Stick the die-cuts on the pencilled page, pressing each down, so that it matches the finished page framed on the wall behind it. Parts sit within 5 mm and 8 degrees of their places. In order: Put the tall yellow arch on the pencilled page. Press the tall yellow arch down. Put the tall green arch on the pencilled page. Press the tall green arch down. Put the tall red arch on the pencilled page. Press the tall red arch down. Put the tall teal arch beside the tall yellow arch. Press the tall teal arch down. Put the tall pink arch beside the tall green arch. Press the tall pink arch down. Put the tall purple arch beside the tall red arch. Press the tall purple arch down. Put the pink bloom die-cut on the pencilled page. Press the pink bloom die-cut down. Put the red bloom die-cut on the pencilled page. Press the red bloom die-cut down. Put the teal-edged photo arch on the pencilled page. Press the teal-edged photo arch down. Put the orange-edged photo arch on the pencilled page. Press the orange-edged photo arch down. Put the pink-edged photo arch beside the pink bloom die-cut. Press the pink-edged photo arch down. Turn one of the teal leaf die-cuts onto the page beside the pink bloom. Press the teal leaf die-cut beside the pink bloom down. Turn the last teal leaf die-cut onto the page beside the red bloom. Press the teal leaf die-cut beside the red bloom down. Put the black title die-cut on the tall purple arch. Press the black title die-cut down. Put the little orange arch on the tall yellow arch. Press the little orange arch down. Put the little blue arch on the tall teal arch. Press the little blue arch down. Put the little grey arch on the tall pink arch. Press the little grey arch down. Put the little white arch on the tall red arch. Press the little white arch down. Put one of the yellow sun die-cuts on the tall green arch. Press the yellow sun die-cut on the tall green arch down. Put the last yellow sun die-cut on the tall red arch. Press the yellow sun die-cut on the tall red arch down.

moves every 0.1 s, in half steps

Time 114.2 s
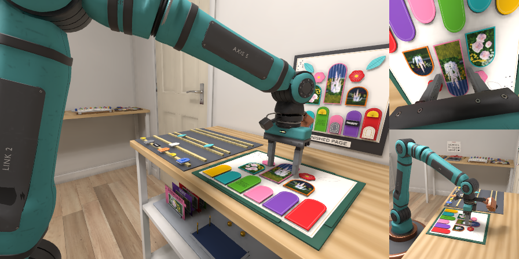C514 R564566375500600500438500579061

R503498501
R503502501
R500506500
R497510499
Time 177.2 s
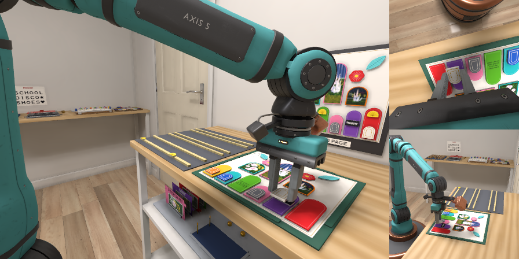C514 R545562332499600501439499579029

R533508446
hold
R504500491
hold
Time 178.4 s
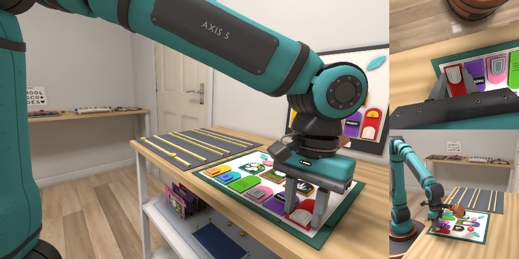C514 R550568326500600500439500579039

hold
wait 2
R497488499
R497480499
R499478498
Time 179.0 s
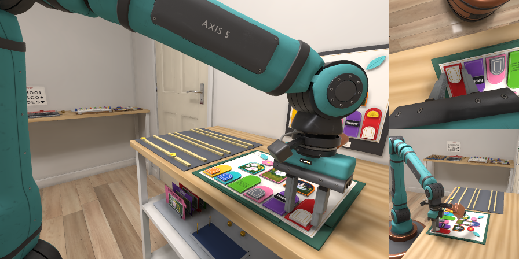C514 R550567326500600500438500579036

R500484500502500499464
R503492501
R504498502
R503504501
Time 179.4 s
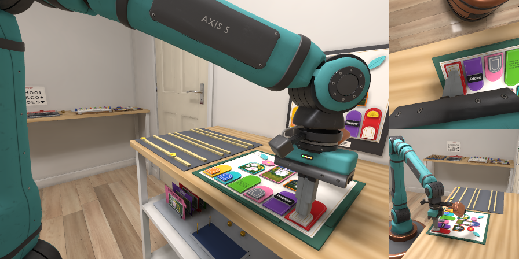C514 R550565326500600501438499579000

R500508500
R499510498
R497510499
hold
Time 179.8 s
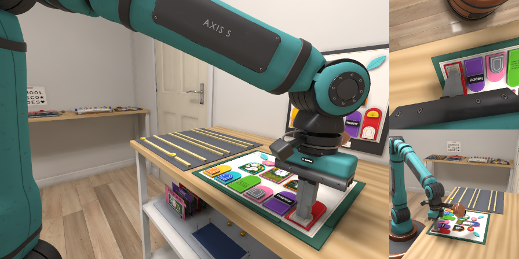C514 R551567326500600501438499579000

R497504499
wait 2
R497490499
R495476503
R480470521
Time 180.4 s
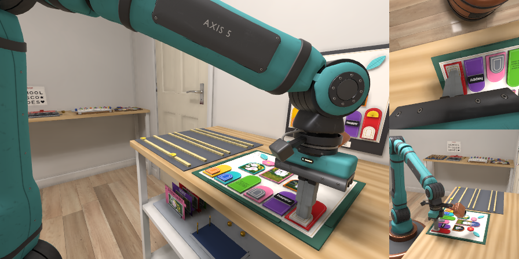C514 R551566326500600501438500579000

R459470545500500500540
R435478575
R416480595
R405484608
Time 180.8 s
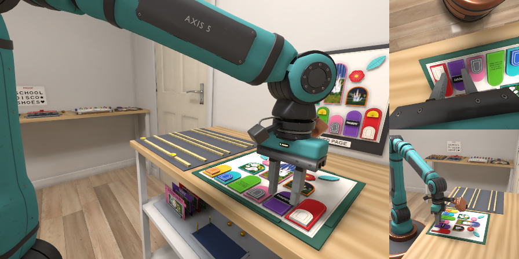C514 R544563334500600500439500579034

R400484611
R400486614
R401488613
R401488613
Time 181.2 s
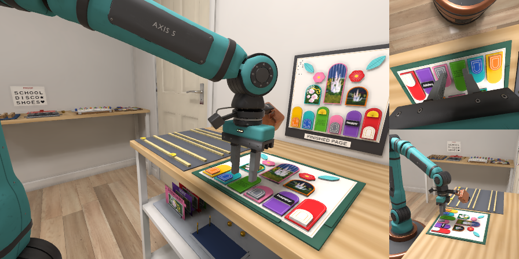C514 R529560352500600500438500579040

R401488613
R401488613
R400490614
R400492614
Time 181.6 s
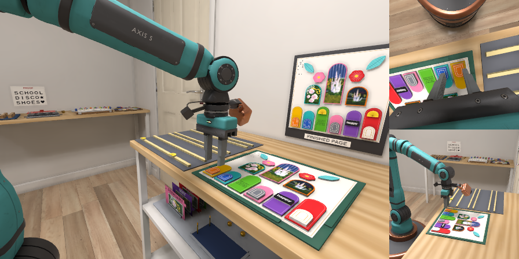C514 R511559373500600500438500579040

R400494614
R401494613
R402494615
R402496615
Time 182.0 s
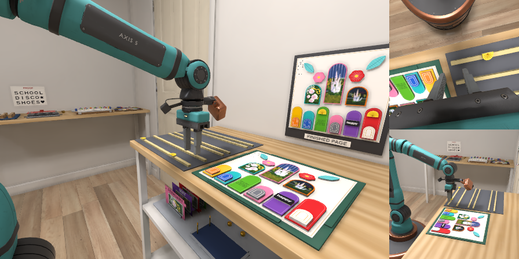C514 R495558391500600500438500579040

R401498616
R400498614
R400498614
R402498615
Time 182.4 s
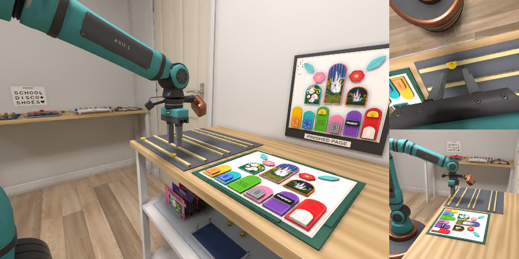C514 R479558410500600500438501579040

R402500615
R402502615
R400502614
R400504614
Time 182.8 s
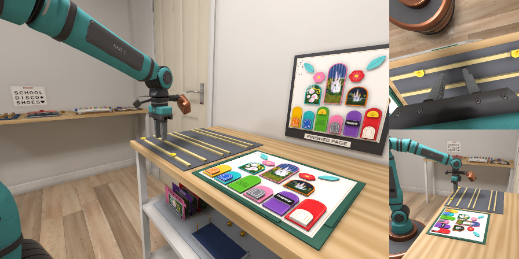C514 R466558426501600500438500579040

R401504616
R402506615
R404508614
R417508599
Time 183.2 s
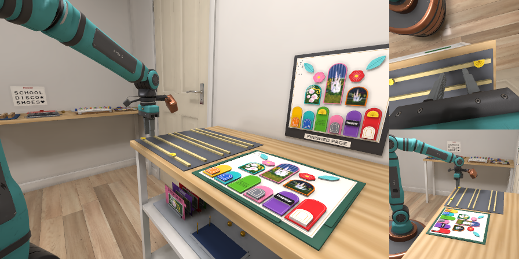C514 R450559444500600500438500579040

R431510580
R457506550
R477502525
hold
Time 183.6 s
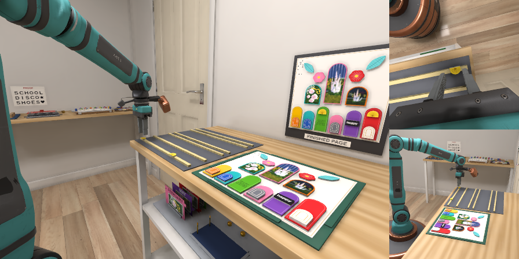C514 R439561457500600500438500579040

hold
R500498500500500500500
hold
R499508498
R499524498500498500500
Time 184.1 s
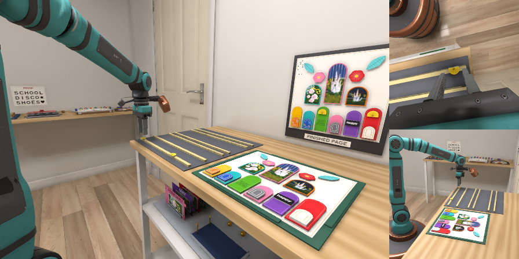C514 R439561458500600500438500579040

R499536498
R500534500
R500524500
hold
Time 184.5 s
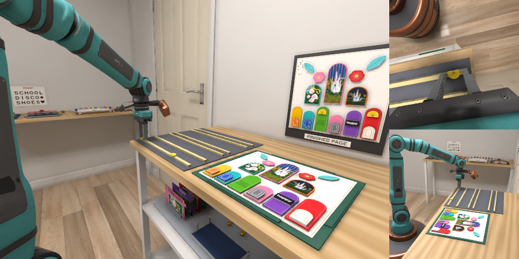C514 R439566458500600500438500578040

R499502498
hold
R499498498500500500483
hold
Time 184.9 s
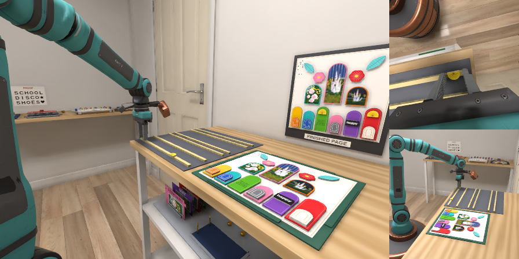C514 R439567458500600500438500578032

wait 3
R499498498500500500494
hold
hold
R499486498
R504474495
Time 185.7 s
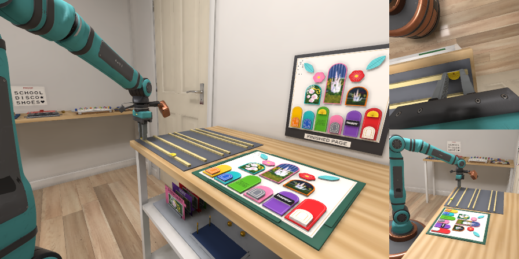C514 R439567458500600500438500578027

R522468478
R546472455
R572478428
R592480412
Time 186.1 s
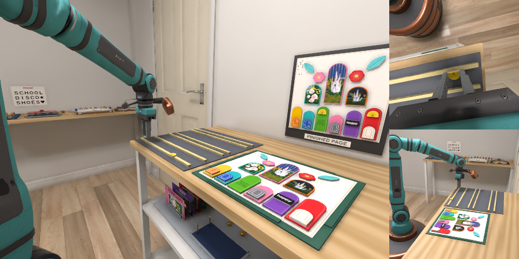C514 R446563451499600500438500578027

R604480400
R608484396
R609486393
R609488393
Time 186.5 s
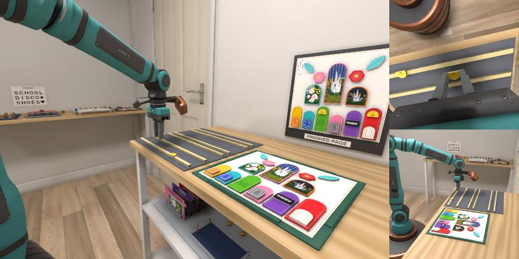C514 R462560436499600500438499578027

R610490395
R610492395
R610494395
R609494393
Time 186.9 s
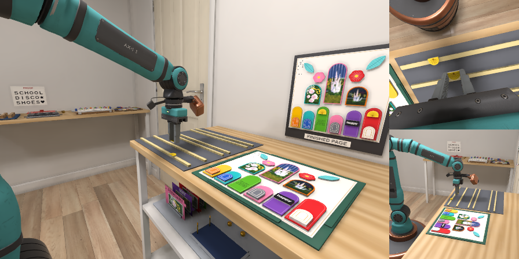C514 R482559417499600500438499578027

R609496393
R609498393
R610500395499502498500
R610500395
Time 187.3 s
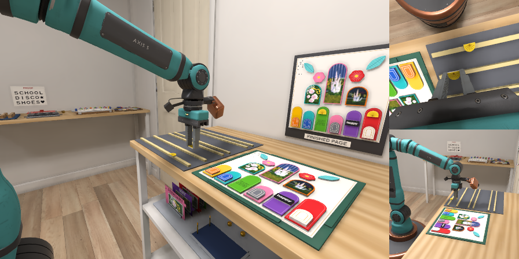C514 R497559402499600501438499578027

R610502395
R610504395
R610506395
R610508395
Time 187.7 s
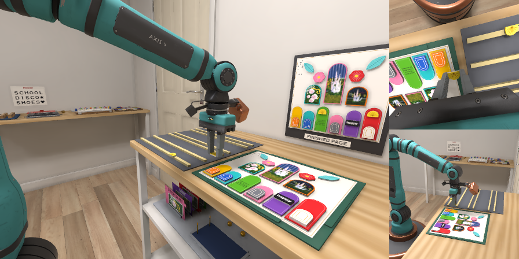C514 R517560384499600501439499579027

R609510393
R608512396
R595512408
R575512426
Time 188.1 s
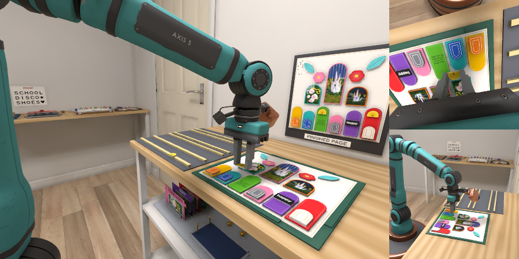C514 R533562369499600501439499579027

R546508452
hold
hold
hold
hold
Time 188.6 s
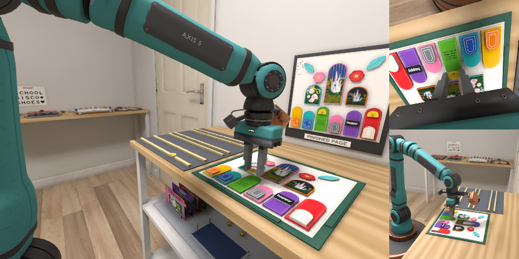C514 R539563363500600500439500579027

R500510500500496500500
R500522500500494500500
R500528500
R498524501
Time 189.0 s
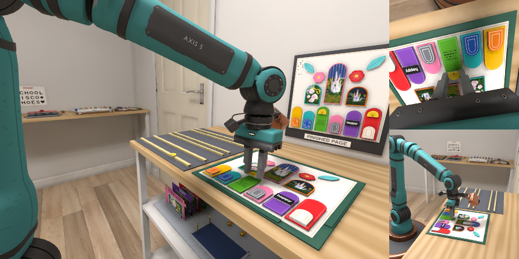C514 R539565363500600500437500578027

R497514499
R497504499502498499510
R499498498502498499507
hold
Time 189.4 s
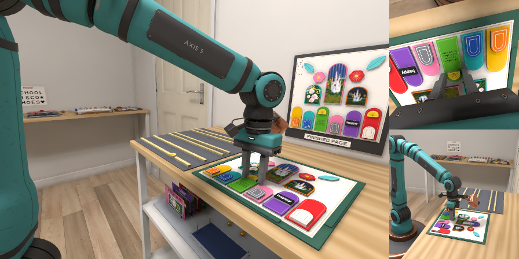C514 R539568364500600500436500577034

R497488499500500500500
R497480499
R500478500
R500484500500500500466
